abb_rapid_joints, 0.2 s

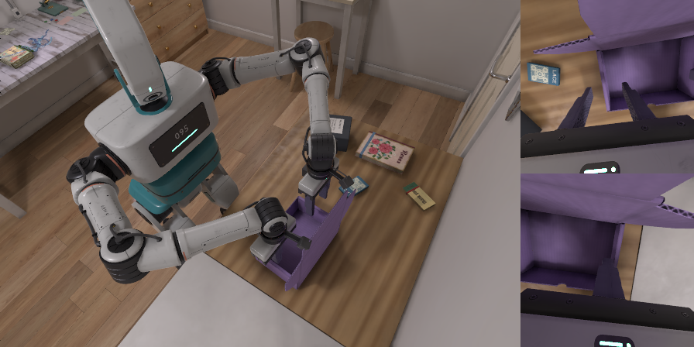R joints 102 17 -104 81 -77 82 -118, 506 -63 865, 0 0 -100, -1 -100 0, 0. L joints 110 27 -110 86 -71 81 -127, 510 138 896, 0 0 -100, -1 -100 0, 62. Torso joints 281. Base. Camera 739 -297 1728, -43 41 -81, 78 62 -10
T_ROB_R: MoveAbsJ [101.8,17.2,-103.9,80.7,-76.9,81.9,-118.1], vmax, fine, tool0;
T_ROB_R: g_MoveTo 0.0;
T_ROB_L: MoveAbsJ [110.1,27.3,-110.4,85.9,-71.3,80.8,-126.9], vmax, fine, tool0;
T_ROB_L: g_MoveTo 61.7;
Set_torso [280.5];
Set_base [0.0,0.0,0.0];

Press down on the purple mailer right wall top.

T_ROB_R: MoveAbsJ [102.3,18.2,-103.6,81.2,-76.7,82.5,-118.9], vmax, fine, tool0;
Set_base [-0.1,0.0,0.0];
